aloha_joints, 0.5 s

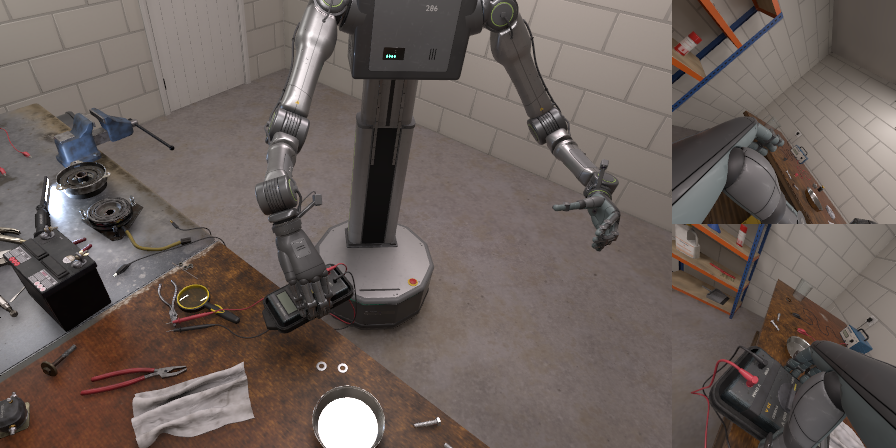R joints 51 24 50 -140 70 149, 856 -327 1018, -1 0 -100, 88 48 -1, 100, tips 17 -1 148, 25 116 149, 5 117 150, -15 115 145, -32 110 129. L joints 11 35 79 130 -37 -9, 690 379 1080, 34 -94 -1, -93 -34 -11, 114, tips 18 13 147, 25 -124 148, 5 -124 149, -15 -125 145, -33 -123 122. Torso joints 897. Camera 1544 -342 1843, -74 7 -66, 6 100 4
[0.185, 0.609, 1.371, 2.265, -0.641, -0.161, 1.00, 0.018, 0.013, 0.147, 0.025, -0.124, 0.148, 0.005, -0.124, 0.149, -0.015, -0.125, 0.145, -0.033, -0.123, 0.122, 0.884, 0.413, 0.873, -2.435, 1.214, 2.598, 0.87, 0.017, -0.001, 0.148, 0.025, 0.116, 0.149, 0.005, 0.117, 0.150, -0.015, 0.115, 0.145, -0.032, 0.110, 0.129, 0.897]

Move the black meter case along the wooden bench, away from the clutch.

[0.185, 0.610, 1.370, 2.267, -0.642, -0.163, 1.00, 0.018, 0.013, 0.147, 0.025, -0.124, 0.148, 0.005, -0.124, 0.149, -0.015, -0.125, 0.145, -0.033, -0.123, 0.122, 0.896, 0.403, 0.858, -2.457, 1.199, 2.613, 0.74, 0.019, 0.040, 0.146, 0.024, 0.092, 0.151, 0.005, 0.106, 0.150, -0.014, 0.110, 0.145, -0.033, 0.114, 0.127, 0.897]
